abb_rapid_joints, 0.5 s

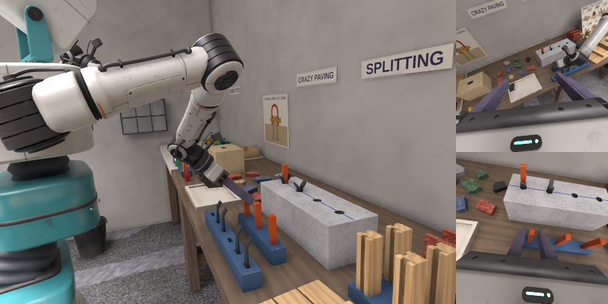R joints 106 10 -128 108 -129 74 129, 541 -92 101, 68 -20 -71, -28 -96 0, 32. L joints 29 79 33 138 -70 89 22, 348 256 433, 69 -42 -59, -55 -83 -5, 128. Torso joints 372. Base. Camera 71 -738 399, 53 83 -19, 83 -55 -7
T_ROB_R: MoveAbsJ [105.6,10.0,-128.2,108.2,-129.0,74.3,128.6], vmax, fine, tool0;
T_ROB_R: g_MoveTo 32.1;
T_ROB_L: MoveAbsJ [29.3,78.6,33.2,138.3,-70.2,88.7,22.4], vmax, fine, tool0;
T_ROB_L: g_MoveTo 128.0;
Set_torso [372.0];
Set_base [0.0,0.0,0.0];

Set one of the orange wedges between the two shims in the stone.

T_ROB_R: MoveAbsJ [105.6,9.6,-128.8,108.0,-129.0,73.7,129.1], vmax, fine, tool0;
T_ROB_R: g_MoveTo 9.1;
